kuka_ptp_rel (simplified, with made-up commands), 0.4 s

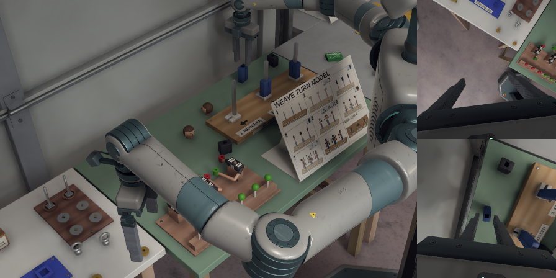R joints 56 69 -61 64 -99 82 111, 558 -703 96, 0 0 -100, -88 47 0, 41. L joints 101 56 -84 87 -84 105 -147, 628 427 381, 0 0 -100, 0 -100 0, 128. Torso joints 780. Base. Camera 304 1227 1357, 16 -74 -65, -98 -17 -5

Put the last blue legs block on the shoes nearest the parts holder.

R: PTP_REL {A1 -1.38, A2 -0.89, A3 -0.30, A4 -1.32, A5 0.06, A6 -1.78, A7 -1.04}
